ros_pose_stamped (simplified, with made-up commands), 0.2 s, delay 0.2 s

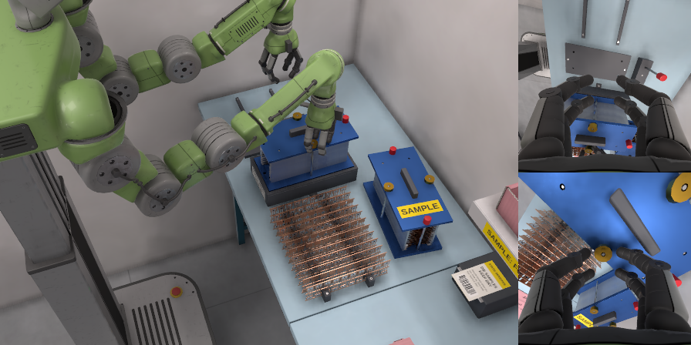R 608 -45 198, 0 0 -100, 65 76 0, 36, tips 18 -27 146, 18 25 146, -18 24 147, -18 -24 147. L 600 219 236, 0 -1 -100, 99 16 0, 32, tips 19 24 147, 18 -24 146, -18 -24 146, -18 23 147. Base. Camera 147 -971 1278, 20 62 -76, 94 -33 -3
right_pose: {position: {x: 0.6084, y: -0.0451, z: 0.1984}, orientation: {x: -0.347, y: -0.938, z: 0.002, w: 0.000}}
right_gripper: {position: 0.0359}
right_thumb: {thumb_x: 0.0184, thumb_y: -0.0272, thumb_z: 0.1464}
right_index: {index_x: 0.0184, index_y: 0.0247, index_z: 0.1463}
right_middle: {middle_x: -0.0184, middle_y: 0.0240, middle_z: 0.1468}
right_ring: {ring_x: -0.0184, ring_y: -0.0239, ring_z: 0.1467}
left_pose: {position: {x: 0.6001, y: 0.2190, z: 0.2357}, orientation: {x: 0.648, y: 0.761, z: -0.003, w: 0.002}}
left_gripper: {position: 0.0321}
left_thumb: {thumb_x: 0.0187, thumb_y: 0.0242, thumb_z: 0.1465}
left_index: {index_x: 0.0184, index_y: -0.0239, index_z: 0.1462}
left_middle: {middle_x: -0.0184, middle_y: -0.0243, middle_z: 0.1463}
left_ring: {ring_x: -0.0184, ring_y: 0.0235, ring_z: 0.1468}
base: {forward: 0.0000, left: 0.0000, turn_left: 0.000}

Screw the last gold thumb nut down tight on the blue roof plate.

right_pose: {position: {x: 0.6085, y: -0.0450, z: 0.1983}, orientation: {x: -0.346, y: -0.938, z: 0.002, w: 0.001}}
right_gripper: {position: 0.0231}
right_thumb: {thumb_x: 0.0185, thumb_y: -0.0192, thumb_z: 0.1465}
right_index: {index_x: 0.0184, index_y: 0.0180, index_z: 0.1463}
right_middle: {middle_x: -0.0184, middle_y: 0.0137, middle_z: 0.1468}
right_ring: {ring_x: -0.0184, ring_y: -0.0153, ring_z: 0.1467}
left_pose: {position: {x: 0.6003, y: 0.2190, z: 0.2358}, orientation: {x: 0.648, y: 0.761, z: -0.003, w: 0.002}}
left_gripper: {position: 0.0320}
left_thumb: {thumb_x: 0.0187, thumb_y: 0.0245, thumb_z: 0.1461}
left_index: {index_x: 0.0184, index_y: -0.0243, index_z: 0.1459}
left_middle: {middle_x: -0.0184, middle_y: -0.0242, middle_z: 0.1459}
left_ring: {ring_x: -0.0184, ring_y: 0.0231, ring_z: 0.1463}
base: {forward: -0.0001, left: 0.0001, turn_left: 0.000}
